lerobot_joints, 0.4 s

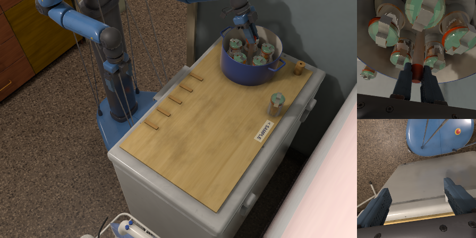R joints 0 -44 139 0 -95 0, 174 -216 953, 0 0 -100, 0 100 0, 94. L joints 5 -4 119 3 -83 -5, 515 244 1019, 53 0 -85, 0 100 0, 20. Torso joints 807. Base. Camera 921 -814 2000, -35 46 -82, 80 59 -1
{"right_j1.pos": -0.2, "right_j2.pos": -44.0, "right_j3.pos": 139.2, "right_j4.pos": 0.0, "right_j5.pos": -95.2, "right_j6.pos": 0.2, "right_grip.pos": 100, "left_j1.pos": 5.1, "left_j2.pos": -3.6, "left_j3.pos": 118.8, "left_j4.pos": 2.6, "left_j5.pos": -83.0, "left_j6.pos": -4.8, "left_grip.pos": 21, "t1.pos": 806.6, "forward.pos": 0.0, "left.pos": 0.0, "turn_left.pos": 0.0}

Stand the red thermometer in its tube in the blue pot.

{"right_j1.pos": -0.1, "right_j2.pos": -44.0, "right_j3.pos": 139.3, "right_j4.pos": 0.0, "right_j5.pos": -95.2, "right_j6.pos": 0.1, "right_grip.pos": 100, "left_j1.pos": 5.1, "left_j2.pos": -3.6, "left_j3.pos": 118.7, "left_j4.pos": 2.6, "left_j5.pos": -82.9, "left_j6.pos": -4.8, "left_grip.pos": 46, "t1.pos": 806.5, "forward.pos": -0.1, "left.pos": 0.0, "turn_left.pos": 0.0}
